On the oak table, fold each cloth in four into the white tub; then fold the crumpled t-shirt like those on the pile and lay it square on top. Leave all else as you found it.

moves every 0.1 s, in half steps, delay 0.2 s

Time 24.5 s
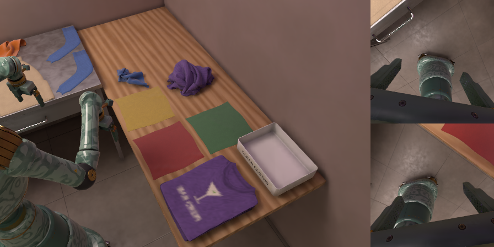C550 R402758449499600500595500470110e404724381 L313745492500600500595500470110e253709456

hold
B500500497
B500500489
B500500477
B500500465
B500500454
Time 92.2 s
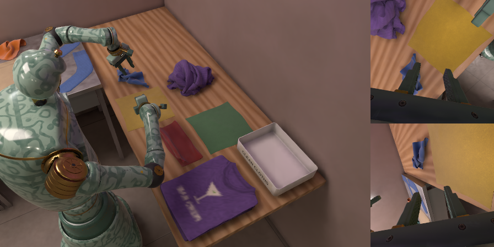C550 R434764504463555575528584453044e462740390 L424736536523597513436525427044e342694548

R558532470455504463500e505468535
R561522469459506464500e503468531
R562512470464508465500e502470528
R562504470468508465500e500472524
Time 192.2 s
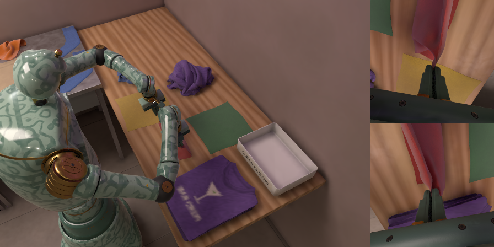C550 R485770447515599508587483547003e473733373 L458768494512598512412517455003e395710533

R494434498507500483500e515472493 L496430502521500491500
R487440494506500487500 L490436498517502493500
R481446489506500492500 L481442492512502494500
R476450488505500493500 L478448490508502496500
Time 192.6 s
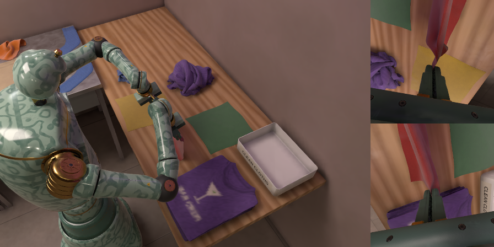C550 R484757447526596514584471545003e476727371 L457755494520595525414529458003e397699534

R475448487503500492500 L478446490508500496500
R475450487503500492500 L478448490508500496500
R476450488502500494500 L478448490508502496500e502460494
R476448488503500495500 L478448490508502496500
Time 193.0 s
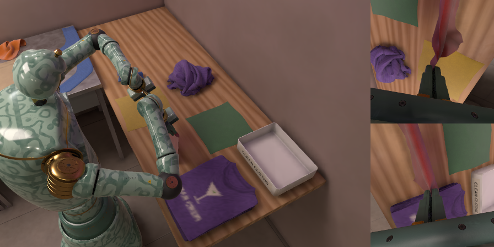C550 R479745444533593518582463544003e480719369 L453742492525591532415537462003e397689534

R476452488503500495500e511454498 L480450491508502496500
R484470491502500497500e504474501 L486468492506500499500
hold
hold
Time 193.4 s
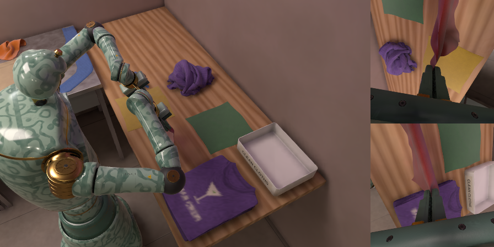C550 R474735441537591520580458543003e483708368 L448731490529588537416542465003e397680533

R502498501
hold
R498498499
L500498500
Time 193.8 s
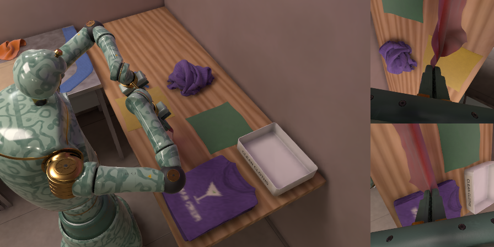C550 R474735441537591520580458543003e483707368 L448731490528589537416541465003e397678532

hold
hold
hold
hold
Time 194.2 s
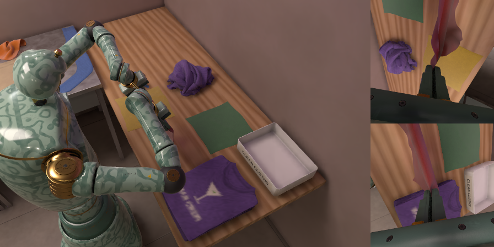C550 R474735441536591520580458543003e483707368 L448731490528589537416541465003e397678532

hold
hold
hold
hold
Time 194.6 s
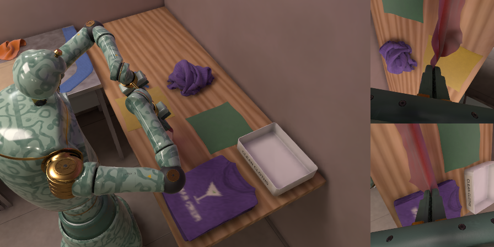C550 R474735441536591520580458543003e483707368 L448731490528589537416541465003e397678532

hold
hold
hold
hold
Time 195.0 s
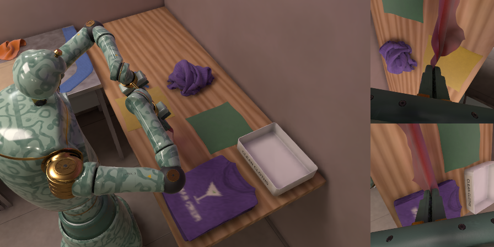C550 R474735441536591520580458543003e483707368 L448731490528589537416541465003e397678532

hold
hold
hold
hold
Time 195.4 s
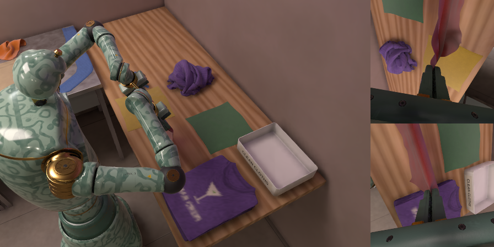C550 R474735441537591520580458543003e483707368 L448731490528589537416541465003e397678532

hold
hold
hold
hold
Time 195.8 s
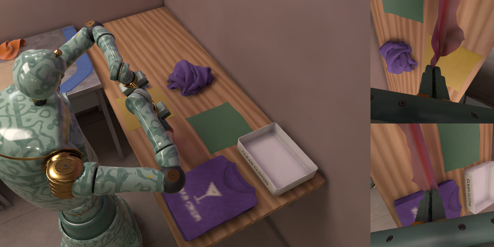C550 R474735441537591520580458543003e483707368 L448731490528589537416541465003e397678532

hold
hold
hold
hold
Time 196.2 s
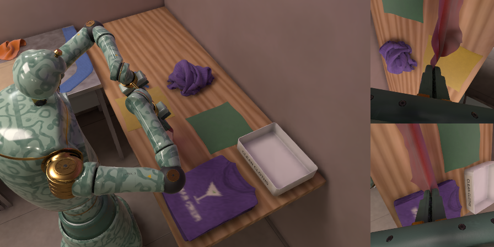C550 R474735441537591520580458543003e483707368 L448731490528589537416541465003e397678532

hold
hold
hold
hold
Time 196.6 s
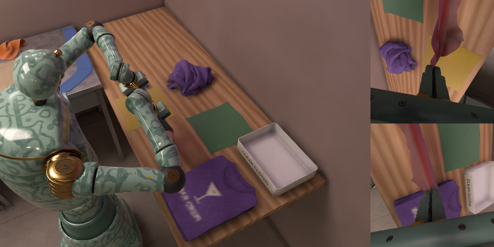C550 R474735441537591520580458543003e483707368 L448731490528589537416541465003e397678532

hold
hold
hold
R493512495 L492510497
R486524492 L486522492
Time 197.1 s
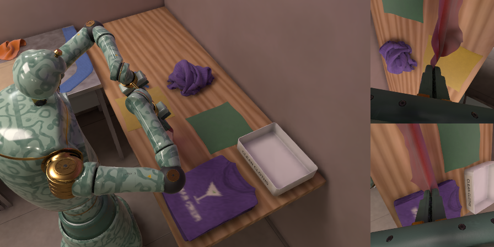C550 R474735441537591520580458543003e483707368 L448731490528589537416541465003e397678532

R482530490 L482528490
R486528492 L486530492
R497528498500500497500 L496530499501500498500
R509528504 L507528505
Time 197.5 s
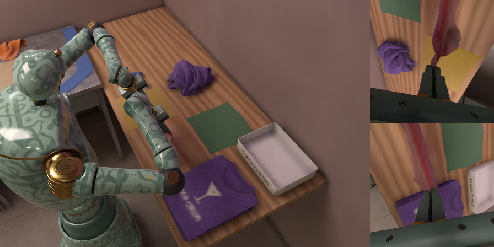C550 R472739440537591520580458543003e483710367 L446735489528589537416541465003e397680532

R514530508501500498500e487542498 L514528508501502498500
R517528507502500497500e485546497 L516528509
R522526510 L521526512502500497500
R527524514 L527522514
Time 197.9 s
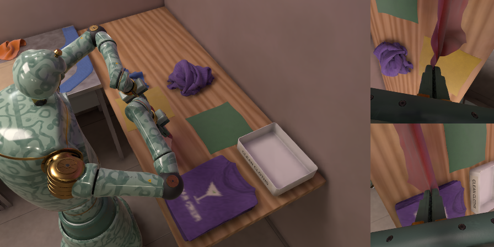C550 R473745441537590520580457543003e481716367 L447741489529588537416542466003e398685533

R530522516502500497500 L530520516502502497500
R530520516 L530520516501502496500
R531520515501500496500 L530520516
R531520515501500496500 L530520516502500497500
